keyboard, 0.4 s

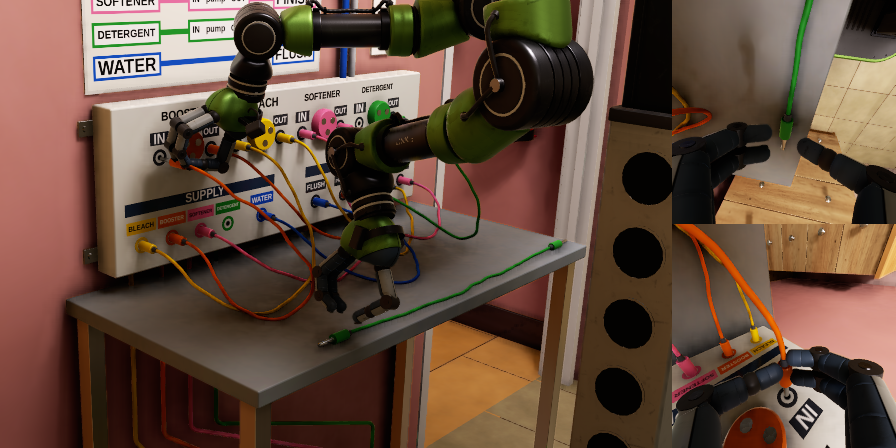R -222 325 1351, -64 71 -30, -46 -67 -59, 4, tips 0 -10 126, 12 10 130, -12 12 132. L 32 495 1195, -29 94 -16, 75 12 -65, 24, tips 0 21 129, 12 -20 131, -12 -20 130. Base. Camera 530, 1 29 96, 100 -4 0

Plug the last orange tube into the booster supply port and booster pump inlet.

R> a14 r1 w12 x4
